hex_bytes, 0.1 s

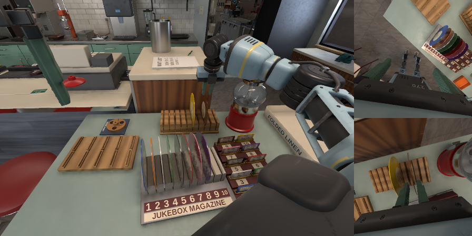R 139 336 622, -1 98 20, 100 0 4, 20. L -193 90 131, 0 100 0, 85 0 53, 110. Base. Head -32 38. Camera 556, 0 62 79, 100 0 0

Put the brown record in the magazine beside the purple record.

7EA7FF867800800800D22800800800800800800000800800800800800
